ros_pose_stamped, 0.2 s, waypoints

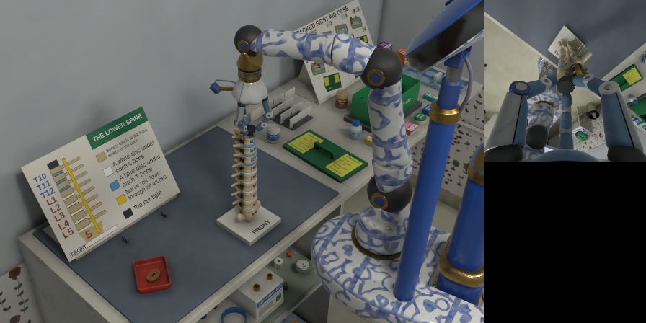R 449 45 1167, -1 0 -100, -4 -100 0, 29, tips 0 -23 147, 20 11 146, -18 13 147. Base. Camera -268 1214 2102, 43 -67 -61, -85 -53 -1
pose: {position: {x: 0.4495, y: 0.0453, z: 1.1671}, orientation: {x: -1.000, y: 0.019, z: 0.004, w: 0.000}}
gripper: {position: 0.0293}
thumb: {thumb_x: 0.0000, thumb_y: -0.0226, thumb_z: 0.1470}
index: {index_x: 0.0196, index_y: 0.0114, index_z: 0.1465}
middle: {middle_x: -0.0182, middle_y: 0.0135, middle_z: 0.1469}
base: {forward: 0.0000, left: 0.0000, turn_left: 0.000}

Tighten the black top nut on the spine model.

pose: {position: {x: 0.4494, y: 0.0450, z: 1.1672}, orientation: {x: -1.000, y: 0.018, z: 0.004, w: 0.000}}
gripper: {position: 0.0360}
thumb: {thumb_x: 0.0000, thumb_y: -0.0277, thumb_z: 0.1470}
index: {index_x: 0.0226, index_y: 0.0144, index_z: 0.1465}
middle: {middle_x: -0.0212, middle_y: 0.0155, middle_z: 0.1469}
base: {forward: 0.0002, left: 0.0000, turn_left: 0.000}
